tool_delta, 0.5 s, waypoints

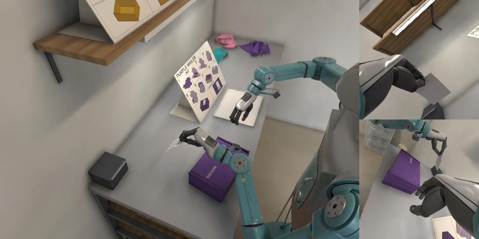R 262 749 786, -5 100 -4, -83 -7 -55, 30, tips 15 24 124, 21 69 125, 4 69 125. L 6 662 599, -73 53 44, 45 85 -27, 0, tips 14 -42 123, 20 -51 125, 3 -51 125. Base. Camera 1667, -1 68 73, 100 2 0

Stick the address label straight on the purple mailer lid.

R500500500500500500501t500500500i500500500m500500500 L585532443498507504501t505474487i499522489m502510495 B500500500
